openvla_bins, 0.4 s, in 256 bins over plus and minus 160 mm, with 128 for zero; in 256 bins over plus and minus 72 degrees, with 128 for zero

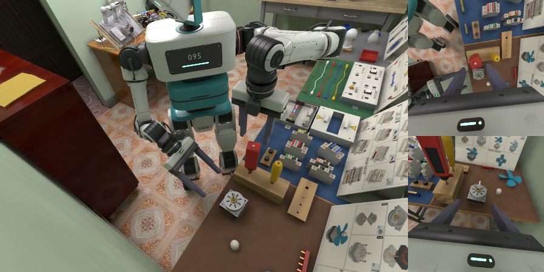R 22 162 734, 72 68 15, -53 67 -51, 94. L 151 0 619, 11 65 75, 83 36 -43, 62. Base. Camera 759, -10 -65 -75

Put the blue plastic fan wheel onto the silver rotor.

126 125 131 128 128 128 188 129 127 128 128 128 128 123 132 128 128
